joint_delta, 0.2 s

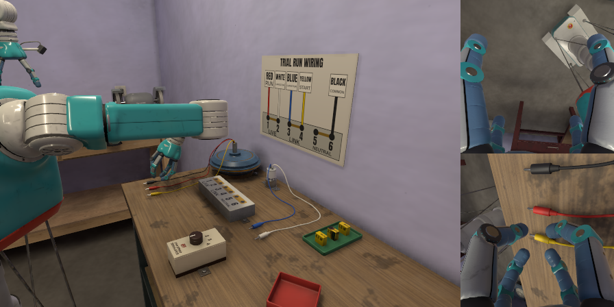R joints 60 72 -65 95 -64 78 -45, 421 -302 62, -24 43 -87, -32 -88 -34, 32, tips 0 -23 123, 22 0 123, 0 22 123, -22 0 123. L joints 108 50 -59 95 -64 111 -14, 397 137 371, 0 0 -100, 0 -100 0, 126, tips 0 73 123, 73 0 123, 0 -73 123, -73 0 123. Torso joints 420. Base. Camera -414 -681 443, 93 14 -33, 14 -99 -1

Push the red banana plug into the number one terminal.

R478448496450513489474500t500501500i500500500m500500500r500500500 B500500500
